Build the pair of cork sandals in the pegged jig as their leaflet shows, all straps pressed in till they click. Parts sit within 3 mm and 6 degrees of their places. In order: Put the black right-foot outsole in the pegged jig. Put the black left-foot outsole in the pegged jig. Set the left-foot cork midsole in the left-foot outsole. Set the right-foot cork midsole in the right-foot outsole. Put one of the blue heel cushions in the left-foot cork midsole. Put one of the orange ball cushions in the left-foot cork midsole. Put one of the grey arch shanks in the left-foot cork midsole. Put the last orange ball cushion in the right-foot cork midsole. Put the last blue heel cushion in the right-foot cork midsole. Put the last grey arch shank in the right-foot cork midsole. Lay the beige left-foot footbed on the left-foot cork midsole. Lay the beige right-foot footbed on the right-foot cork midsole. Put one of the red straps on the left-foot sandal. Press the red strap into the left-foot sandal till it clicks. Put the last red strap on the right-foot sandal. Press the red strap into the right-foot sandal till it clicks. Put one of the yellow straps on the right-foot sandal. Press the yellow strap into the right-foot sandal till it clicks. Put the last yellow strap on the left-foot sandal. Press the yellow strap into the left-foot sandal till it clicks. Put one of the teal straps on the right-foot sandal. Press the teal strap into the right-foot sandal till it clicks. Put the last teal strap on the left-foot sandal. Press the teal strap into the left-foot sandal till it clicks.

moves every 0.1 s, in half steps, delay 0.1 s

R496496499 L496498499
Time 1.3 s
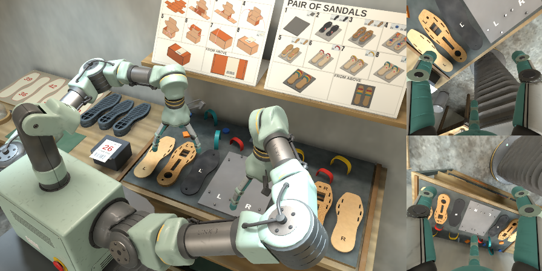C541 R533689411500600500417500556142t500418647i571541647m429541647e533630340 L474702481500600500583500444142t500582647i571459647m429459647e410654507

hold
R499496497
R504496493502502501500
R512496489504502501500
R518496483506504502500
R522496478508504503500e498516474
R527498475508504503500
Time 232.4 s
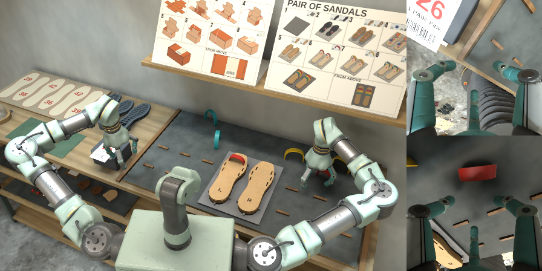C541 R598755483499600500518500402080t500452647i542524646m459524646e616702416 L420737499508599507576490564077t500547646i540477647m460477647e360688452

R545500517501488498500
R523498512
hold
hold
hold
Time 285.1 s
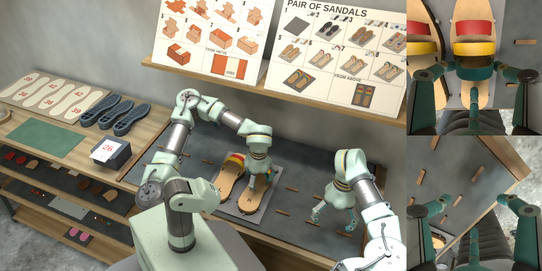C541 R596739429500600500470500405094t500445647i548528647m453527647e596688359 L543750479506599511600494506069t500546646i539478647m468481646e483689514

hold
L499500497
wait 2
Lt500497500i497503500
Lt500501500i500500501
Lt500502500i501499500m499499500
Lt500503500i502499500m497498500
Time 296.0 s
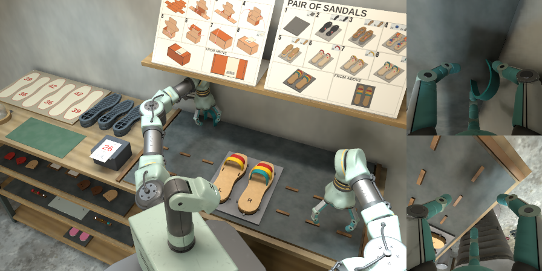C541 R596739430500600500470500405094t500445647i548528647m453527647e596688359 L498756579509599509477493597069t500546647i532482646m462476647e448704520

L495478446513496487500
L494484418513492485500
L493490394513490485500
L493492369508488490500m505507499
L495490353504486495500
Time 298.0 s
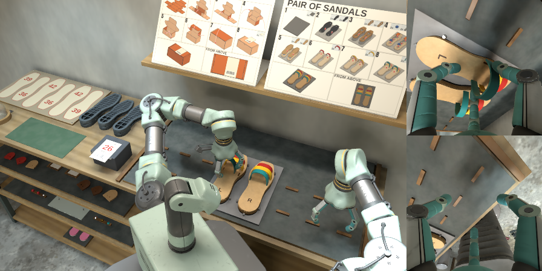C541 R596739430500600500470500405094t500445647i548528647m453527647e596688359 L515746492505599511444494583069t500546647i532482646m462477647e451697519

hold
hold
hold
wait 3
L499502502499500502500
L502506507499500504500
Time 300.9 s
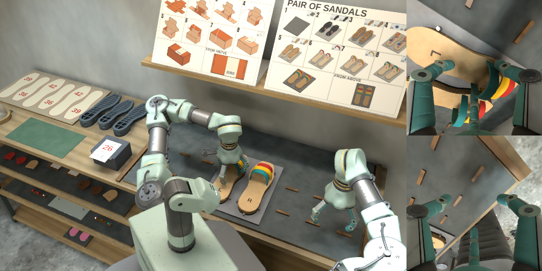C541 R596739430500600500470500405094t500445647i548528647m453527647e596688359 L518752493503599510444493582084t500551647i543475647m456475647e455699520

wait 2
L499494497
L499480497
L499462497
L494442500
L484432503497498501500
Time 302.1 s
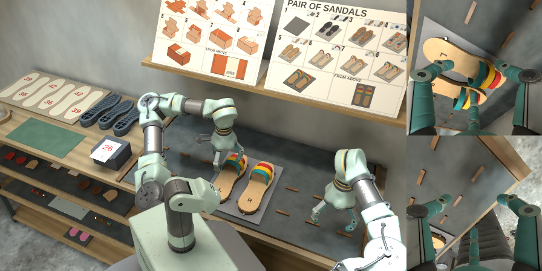C541 R596739429500600500470500405094t500445647i548528647m453527647e596688359 L512739495501600504444498583084t500550647i543475646m456475647e448696518

L486512504
L496520499
L499524496500500500500
L497530495
L497534497
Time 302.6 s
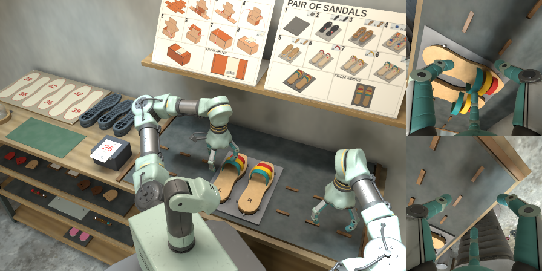C541 R596739429500600500470500405094t500445647i548528647m453527647e596688359 L509741497501600501444500583085t500550647i543475646m455475646e444698518

L496534499
L496528499
L496514499m502498504
L496498499
L496484499m502498505
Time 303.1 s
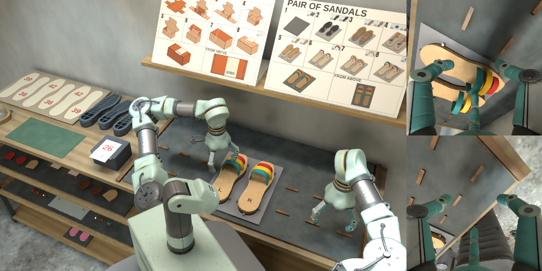C541 R596739429500600500470500405094t500445647i548528647m453527647e596688360 L509742497505600501444502583085t500550647i543475646m456476644e442700518

L497474497
L497470495
L498468493m501500500
Lm499501499
Lm499501498
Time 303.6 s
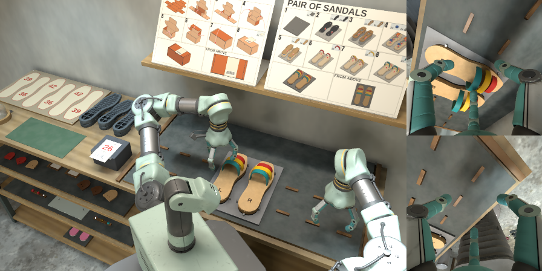C541 R596739430500600500470500405094t500445647i548528647m453527647e596688359 L508738497500600500444500583084t500550647i543475646m457474649e444697518

L501494498
hold
hold
L499498497
L498490493499500497500t500505500i504498500m496498500
L497480484497500495500
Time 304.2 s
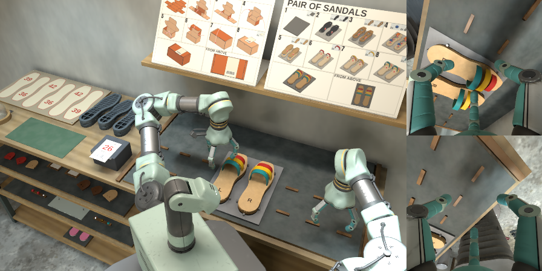C541 R596739430500600500470500405094t500445647i548528647m453527647e596688359 L508736497500600500444500583084t500550647i543475646m456475647e444696518

L497464472495500490500t500504500i504498500e491490497
L495450458492500485500e489486494
L493440445490500480500
L492434436489500477500
L493434434487500477500
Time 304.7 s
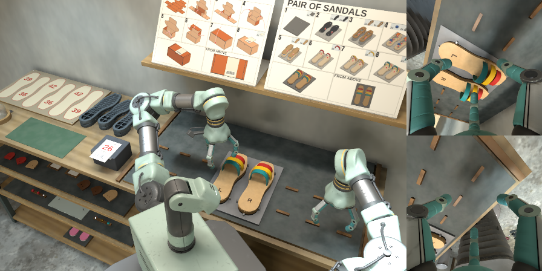C541 R596739430500600500470500405094t500445647i548528647m453527647e596688359 L508729491507600496444507583093t500555647i547473646m453473647e442694517

L494438437486500478500
L493448445487500481500
L494456454491500484500
L496468467493500489500
hold
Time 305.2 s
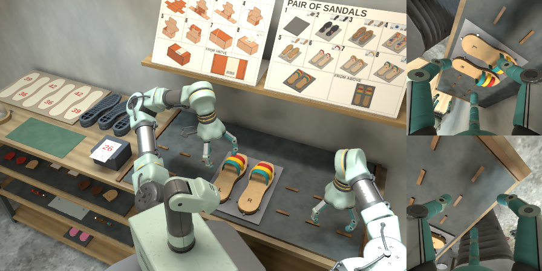C541 R596739429500600500470500405094t500445647i548528647m453527647e596688359 L507718479522597488446523581093t500555647i547473646m453473647e440693516

L499492489
hold
hold
hold
hold
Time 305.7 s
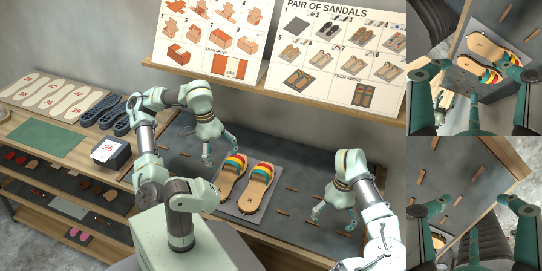C541 R596739430500600500470500405094t500445647i548528647m453527647e596688359 L507716477525596486447525581093t500555647i547473646m453473647e440692516

hold
hold
hold
hold
hold
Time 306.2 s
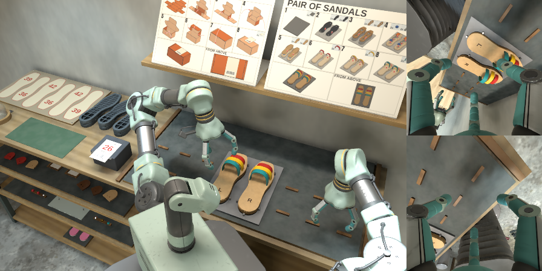C541 R596739430500600500470500405094t500445647i548528647m453527647e596688359 L507716477524596486447525581093t500555647i547473646m453473647e440692516

done
